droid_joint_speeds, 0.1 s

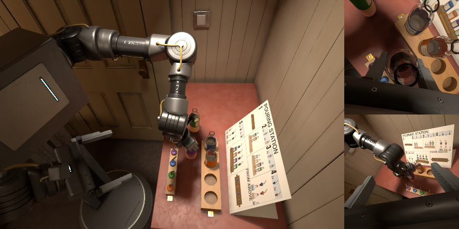R joints 76 30 -51 139 -65 -24 -42, 445 7 514, 37 84 -40, 81 -50 -31, 110. L joints 89 25 -124 103 -75 -21 57, 498 305 162, 15 35 -93, 91 -40 -1, 53. Torso joints 919. Base. Camera 709 -110 944, -37 52 -77, 87 49 -8

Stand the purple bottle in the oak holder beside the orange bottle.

[0.07, -0.02, 0.00, 0.00, -0.03, 0.02, 0.08, 0.00, 0.03, -0.51, 0.07, -0.95, 0.01, 0.52, -0.23, 0.62, -0.017, 0.000, 0.000, 0.00]
